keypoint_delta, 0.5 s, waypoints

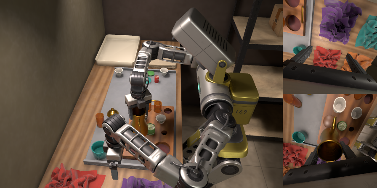R -15 829 831, 0 100 1, 92 -1 40, 67. L -90 811 553, 0 100 0, -10 0 -99, 110. Base. Camera 1063, 0 65 76, 100 0 0

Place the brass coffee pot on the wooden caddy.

R492561466504499515496499483 L500500500 B500500500
